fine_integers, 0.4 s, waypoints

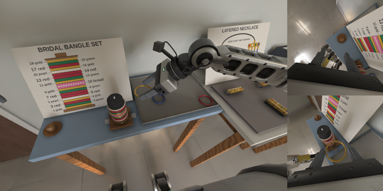R 395 -74 169, 24 67 -71, 94 -33 0, 67. L 357 354 227, 0 0 -100, 70 -71 0, 60. Base. Head -11 48. Camera 117 -16 452, 65 -13 -75, -20 -98 0
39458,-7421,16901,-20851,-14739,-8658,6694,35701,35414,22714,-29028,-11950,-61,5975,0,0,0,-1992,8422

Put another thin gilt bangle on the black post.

39147,1279,17795,-19600,-15916,-8140,6195,35724,35427,22698,-29036,-11954,-55,5975,0,2,3,-1998,8421
